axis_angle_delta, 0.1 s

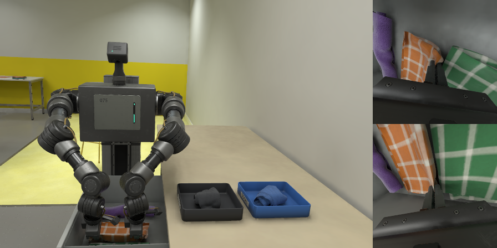R 459 -53 671, -45 0 -89, 89 0 -45, 4. L 459 104 670, -45 0 -89, 89 0 -45, 3. Base. Camera 1567 134 1385, -97 13 -22, 13 99 5

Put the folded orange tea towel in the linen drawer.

right position: 0.4 0.0 -0.3; rotation: 0.24 0.93 -0.29 0.1; gripper: 0.5
left position: 0.4 0.0 -0.2; rotation: 0.25 0.96 -0.08 0.3; gripper: 0.0
base: 0.0 0.0 0.0
